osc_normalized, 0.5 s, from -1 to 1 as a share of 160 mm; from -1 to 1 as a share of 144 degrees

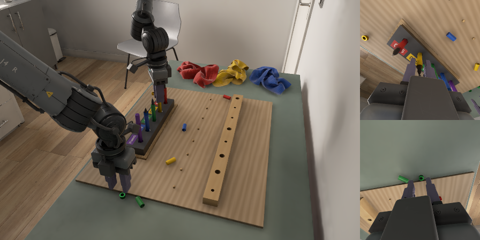R 90 -335 859, 0 0 -100, -100 0 0, 31. L 62 41 907, 0 0 -100, 56 -83 0, 24. Base. Camera 397 -755 1426, -25 77 -59, 95 30 -1

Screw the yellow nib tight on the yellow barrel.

[0.000, 0.000, 0.000, 0.000, 0.000, 0.000, 0.35, -0.002, 0.001, 0.001, 0.002, 0.002, 0.104, 1.00, 0.000, 0.000, 0.000]
